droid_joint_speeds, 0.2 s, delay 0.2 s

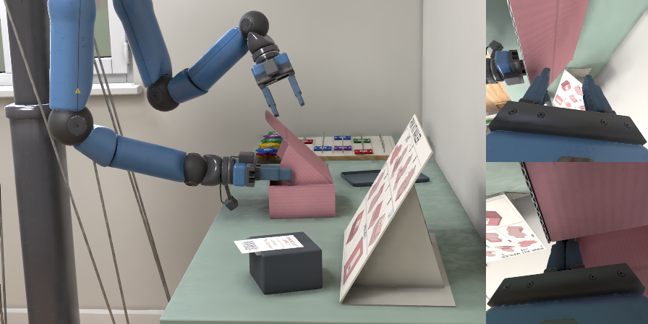R joints -32 -14 84 -113 -36 122, 501 -93 109, 100 -1 -6, 1 100 3, 6. L joints -21 11 119 11 -102 -67, 508 8 256, 36 -34 -87, 93 3 37, 57. Torso joints 762. Base. Camera 531 -1939 517, -7 98 -20, 100 6 -4

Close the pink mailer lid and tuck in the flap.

[0.01, 0.01, -0.01, -0.01, 0.01, 0.01, 0.96, 0.08, 0.04, -0.31, 0.22, -0.20, 0.10, 0.39, 0.000, 0.000, 0.000, 0.00]
